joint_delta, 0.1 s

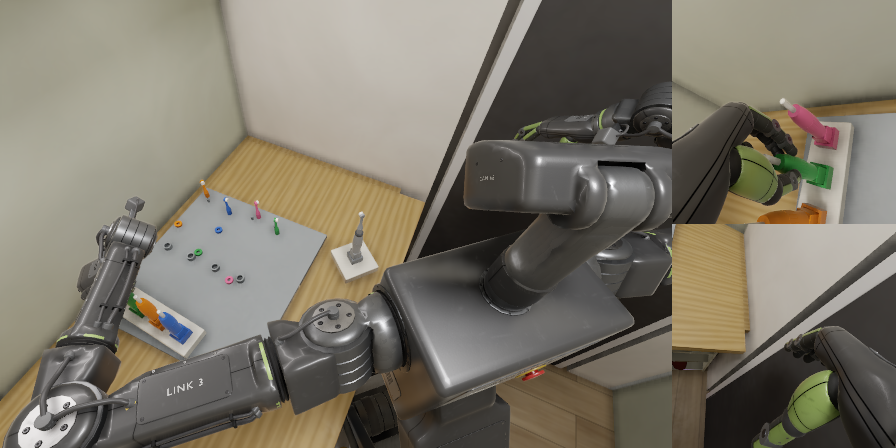R joints 68 105 -28 136 -70 79 -156, 285 -317 350, 0 0 -100, 96 29 0, 96, tips 15 -12 123, 21 106 124, 4 106 125, -13 107 122, -28 104 102. L joints 63 96 -71 107 53 -87 99, 347 598 154, -1 0 -100, -12 -99 0, 15, tips 16 -30 124, 24 -58 125, 6 -62 125, -10 -40 65, -21 -39 59. Torso joints 421. Base. Camera -83 285 848, 54 -22 -81, -31 -95 5

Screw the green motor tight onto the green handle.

L526578448527525702274485t500486496i499506498m500506498r500500498l501500497 B500500500
